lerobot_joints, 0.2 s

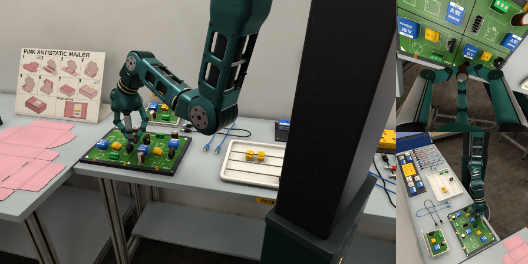R joints 0 6 105 14 -77 160, 460 21 101, -6 0 -100, -93 -36 5, 20, tips 0 -18 152, 16 9 151, -16 9 152. Torso joints 836. Base. Camera -211 431 534, 60 -64 -49, -73 -68 -1
{"j1.pos": 0.5, "j2.pos": 5.9, "j3.pos": 105.0, "j4.pos": 13.7, "j5.pos": -76.6, "j6.pos": 159.9, "grip.pos": 13, "thumb_x.pos": 0.0, "thumb_y.pos": -17.7, "thumb_z.pos": 151.7, "index_x.pos": 16.1, "index_y.pos": 9.3, "index_z.pos": 151.4, "middle_x.pos": -15.7, "middle_y.pos": 9.0, "middle_z.pos": 151.6, "t1.pos": 835.5, "forward.pos": 0.0, "left.pos": 0.0, "turn_left.pos": 0.0}

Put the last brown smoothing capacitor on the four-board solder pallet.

{"j1.pos": -4.7, "j2.pos": 14.7, "j3.pos": 92.2, "j4.pos": 14.1, "j5.pos": -70.9, "j6.pos": 159.3, "grip.pos": 3, "thumb_x.pos": 0.0, "thumb_y.pos": -8.0, "thumb_z.pos": 146.8, "index_x.pos": 3.3, "index_y.pos": 2.0, "index_z.pos": 144.6, "middle_x.pos": -2.8, "middle_y.pos": 1.7, "middle_z.pos": 144.8, "t1.pos": 835.5, "forward.pos": -0.1, "left.pos": 0.1, "turn_left.pos": 0.0}
